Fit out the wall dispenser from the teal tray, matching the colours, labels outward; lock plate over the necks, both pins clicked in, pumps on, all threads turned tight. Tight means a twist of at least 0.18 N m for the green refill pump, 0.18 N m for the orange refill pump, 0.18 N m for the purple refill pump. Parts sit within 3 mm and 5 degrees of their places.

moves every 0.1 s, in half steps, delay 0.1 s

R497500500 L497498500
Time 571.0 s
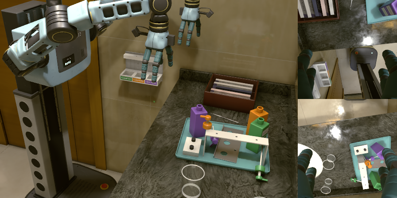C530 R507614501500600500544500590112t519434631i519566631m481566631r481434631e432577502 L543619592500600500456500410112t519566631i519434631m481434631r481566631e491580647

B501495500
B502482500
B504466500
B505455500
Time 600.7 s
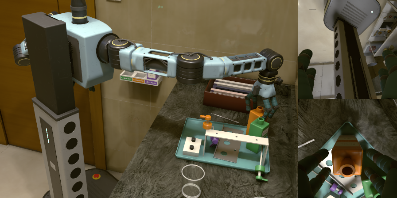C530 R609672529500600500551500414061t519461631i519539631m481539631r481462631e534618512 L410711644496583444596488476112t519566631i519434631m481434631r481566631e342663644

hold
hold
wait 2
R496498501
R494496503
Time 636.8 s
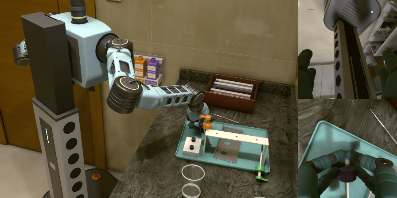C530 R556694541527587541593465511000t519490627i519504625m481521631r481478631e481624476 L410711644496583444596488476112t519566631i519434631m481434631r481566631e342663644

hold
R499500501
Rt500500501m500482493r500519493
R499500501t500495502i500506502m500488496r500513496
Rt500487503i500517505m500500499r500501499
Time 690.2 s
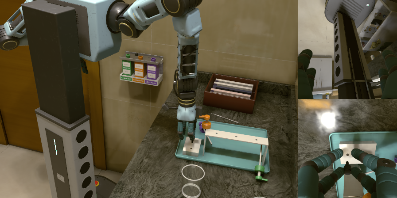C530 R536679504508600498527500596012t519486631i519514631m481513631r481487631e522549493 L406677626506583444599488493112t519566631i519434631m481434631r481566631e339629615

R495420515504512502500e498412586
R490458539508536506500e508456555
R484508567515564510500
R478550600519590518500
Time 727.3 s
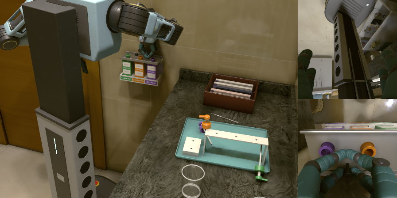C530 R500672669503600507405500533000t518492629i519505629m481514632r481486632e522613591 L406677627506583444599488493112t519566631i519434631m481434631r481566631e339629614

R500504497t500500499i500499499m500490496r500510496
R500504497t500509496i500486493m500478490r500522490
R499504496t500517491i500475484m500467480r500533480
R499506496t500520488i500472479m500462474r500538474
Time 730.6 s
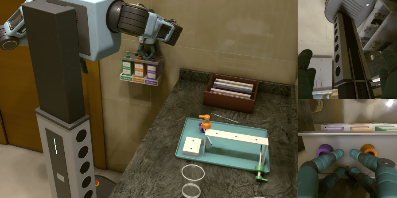C530 R499673668503600507406500533007t518488629i519511629m481510630r481490631e521614591 L406677627506583444599488493112t519566631i519434631m481434631r481566631e339629614

Rt500524485i500465473m500460469r500540469
Rt500528481i500461466m500460462r500540462
Rt500520487i500472477m500465470r500535470
Rt500514492i500480485m500472478r500528478
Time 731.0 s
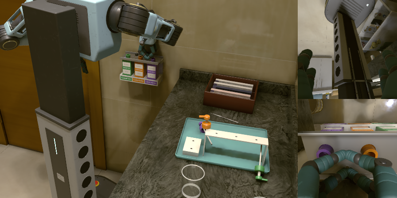C530 R499674668503600507405500533000t518493627i519502625m481504628r481495628e521614591 L406677627506583444599488493112t519566631i519434631m481434631r481566631e339629614

Rt500508495i500487491m500480485r500520485
Rt500502499i500496497m500488492r500512492
Rt500496502i500505502m500497498r500503498
Rt500491504i500512505m500505502r500495502
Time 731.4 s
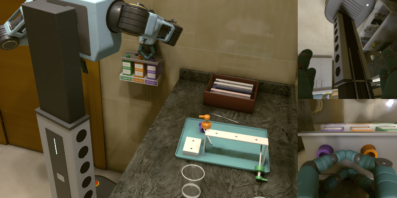C530 R499674668503600507405500533000t518491628i519505626m481506628r481494628e521614591 L406677627506583444599488493112t519566631i519434631m481434631r481566631e339629614

Ri500511504m500505501r500495501
Rt500504498i500493496m500490494r500510494
Rt500519489i500471480m500471478r500529478
Rt501528480i500461466m500462464r500538464
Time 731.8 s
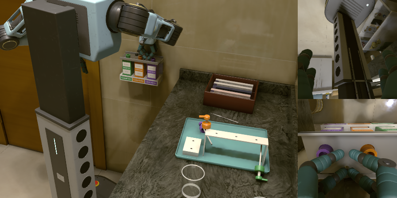C530 R499674668503600507406500533000t518493626i519503624m481505626r481495626e521614591 L406677627506583444599488493112t519566631i519434631m481434631r481566631e339629614

Rt501521485i500470474m500466468r500534468
Rt500515490i500478483m500473477r500528477
Rt500510494i500486490m500480485r500520485
Rt500504498i500494496m500488492r500513492
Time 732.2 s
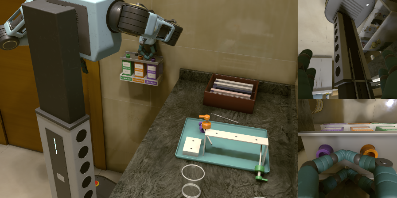C530 R499674668503600507405500533000t519492626i519502623m481505626r481495626e521614591 L406677627506583444599488493112t519566631i519434631m481434631r481566631e339629614

Rt500498501i500502501m500497497r500504497
Rt500492504i500511505m500506502r500495502
Rt500490504i500513505m500508503r500492503
Rt500496502i500506503m500503502r500497501
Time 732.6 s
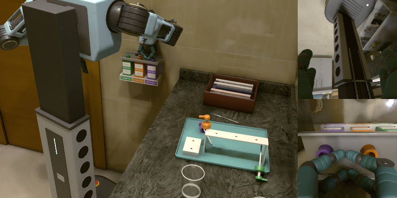C530 R499674668503600507405500533009t519486629i519511627m481510627r481490628e521614591 L406677627506583444599488493112t519566631i519434631m481434631r481566631e339629614

Rt500512494i500481490m500481489r500519488
Rt500526484i500464473m500464471r500536470
Rt500527482i500464469m500464467r500536467
Rt500519488i500475479m500471475r500530475
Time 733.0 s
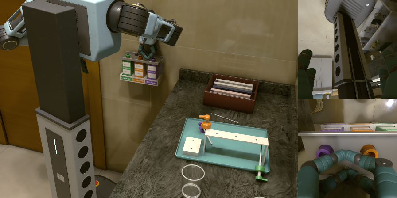C530 R500674668503600507406500533000t519493626i519501623m481504625r481495625e521614591 L406677627506583444599488493112t519566631i519434631m481434631r481566631e339629614

Rt500513492i500482487m500477482r500523483
Rt500507496i500490493m500485489r500515490
Rt500501500i500498499m500493496r500507496
Rt500495502i500507503m500502501r500498501
Rt500490504i500514506m500508504r500491504
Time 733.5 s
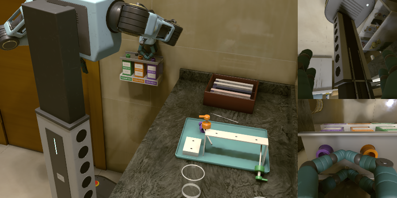C530 R499674668503600507405500533000t519490627i519504624m481506625r481494625e521614591 L406677627506583444599488493112t519566631i519434631m481434631r481566631e339629614

Rm500508504
Rt500507497i500490495m500488494r500513494
Rt500522487i500468477m500468476r500534475
R502494496t500533474i500457456m500457454r500544453
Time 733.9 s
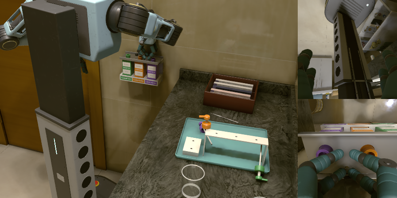C530 R499674668503600507406500533000t519492626i519503624m481505625r481494626e521614591 L406677627506583444599488493112t519566631i519434631m481434631r481566631e339629614

R499484493t500526479i500466464m500462458r500539457
R496472490503500500500t500521485i500472474m500467467r500534467
R495464491504500499500t500516490i500479483m500472476r500529475
R493458493506500497500t500511494i500485489m500479483r500522483
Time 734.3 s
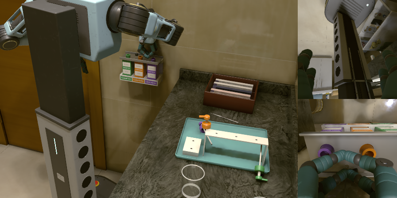C530 R499670667503600509405500533000t519492625i519501622m481504625r481495625e523613591 L406677627506583444599488493112t519566631i519434631m481434631r481566631e339629614

R493456493507500499500t500505497i500493495m500486490r500515489
R495466494506500497500t500499501i500501500m500494496r500507496
Rt500493503i500509504m500502501r500499501
Rt500489505i500515506m500509504r500492504
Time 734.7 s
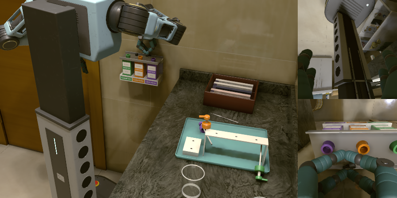C530 R498665667504599511405500533000t519490627i519504623m481506625r481494626e525612590 L406677627506583444599488493112t519566631i519434631m481434631r481566631e339629614

Rt500496502i500506503m500500501r500500501
Rt500517490i500478485m500475482r500525482
Rt500534475i500458460m500459458r500542457
R500498497t500532474i500460457m500461454r500539453
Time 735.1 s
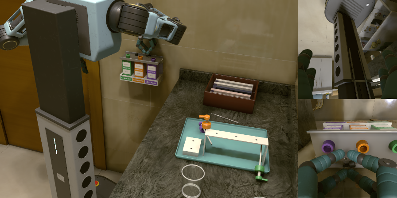C530 R498665667504599512405500533000t519493625i519502621m481504625r481495625e525612590 L406677627506583444599488493112t519566631i519434631m481434631r481566631e339629614

Rt500523484i500471473m500466464r500535463
Rt500518488i500478482m500471472r500530471
Rt500513493i500484489m500477481r500524480
Rt500507497i500491495m500483488r500518487
Rt500502500i500498500m500490494r500510494
Rt500496502i500506503m500498499r500503499
Rt500490505i500514507m500506504r500494504
Rt500490505i500515507m500508505r500492505
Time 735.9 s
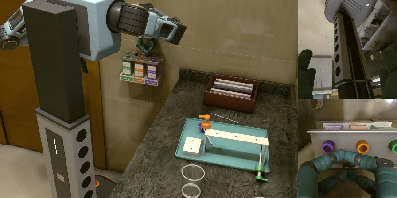C530 R498665667504599511405500533002t519488628i519506624m481507625r481493626e525612590 L406677627506583444599488493112t519566631i519434631m481434631r481566631e339629614

Rt500504498i500496498m500492496r500508495
Rt500526484i500468476m500468474r500532473
Rt500537470i500455452m500457450r500544449
Rt500527478i500466463m500462456r500538456
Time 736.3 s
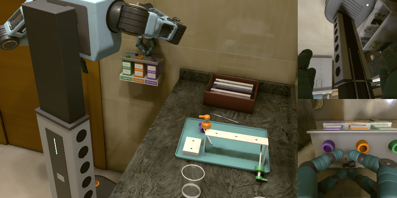C530 R498665667504599511405500533000t519493625i519501621m481504624r481495625e525612590 L406677627506583444599488493112t519566631i519434631m481434631r481566631e339629614

Rt499521484i500473475m500467466r500534466
Rt499516489i500480484m500472474r500529474
Rt499511493i500486490m500478482r500523482
Rt500506497i500493496m500484489r500516489
Rt500500501i500501501m500491495r500509495
Rt500495503i500509504m500499500r500501500
Rt500490505i500516507m500508504r500492504
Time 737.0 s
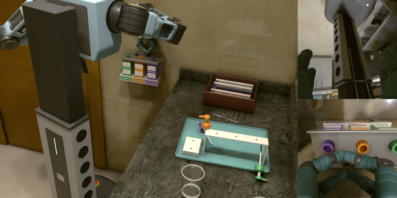C530 R498665667504599511405500533000t519490627i519503622m481506625r481494625e525612590 L406677627506583444599488493112t519566631i519434631m481434631r481566631e339629614

Rt500492504i500512506m500506503r500495503
Rt500513493i500483490m500481487r500519487
Rt500532478i500460466m500461463r500539463
Rt500535472i500458456m500460453r500540453
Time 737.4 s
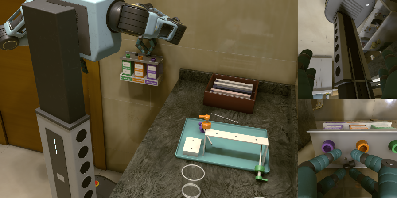C530 R498665667504599511405500533000t519491626i519504623m481505625r481495625e525612590 L406677627506583444599488493112t519566631i519434631m481434631r481566631e339629614

Rt500524482i500470471m500465462r500535462
Rt500519487i500477481m500470471r500530471
Rt500514491i500483487m500475479r500525478
Rt500509495i500489493m500481486r500519486
Rt500503499i500497498m500488493r500512492
Rt500499501i500503502m500493497r500507497
Rt500495503i500508504m500499500r500501500
Rt500484505i500521508m500516505r500485505
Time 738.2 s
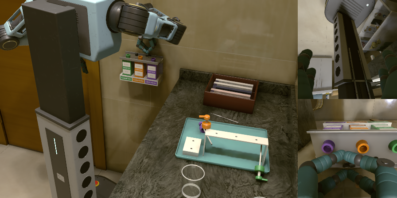C530 R498665667504599511405500533000t518490627i519503621m481505624r481494625e525612590 L406677627506583444599488493112t519566631i519434631m481434631r481566631e339629614

Rt500475505i500532508m500530506r500471506
Rt500478503i500528506m500529505r500472505
Rt500488501i500517503m500518503r500482503
Rt500498500i500506501m500507501r500493501
